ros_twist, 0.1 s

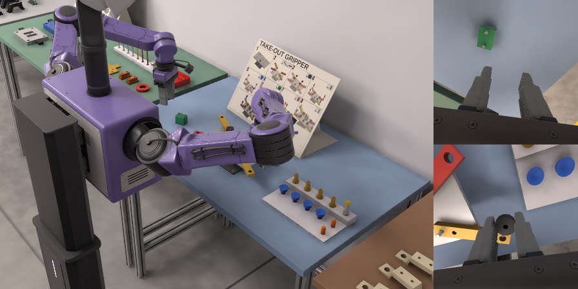R 445 -250 959, 0 0 -100, -12 -99 0, 27. L 444 242 971, 1 0 -100, -91 -42 -1, 40. Base. Camera -562 -1171 1938, 55 62 -56, 75 -66 1

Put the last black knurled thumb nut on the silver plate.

right_twist: {linear: {x: 0.000, y: 0.102, z: 0.040}, angular: {x: -0.01, y: -0.02, z: 1.78}}
right_gripper: {position: 0.000}
left_twist: {linear: {x: 0.000, y: 0.000, z: 0.000}, angular: {x: 0.00, y: 0.00, z: 0.00}}
left_gripper: {position: 0.040}
cmd_vel: {linear: {x: 0.000, y: 0.000}, angular: {z: 0.00}}
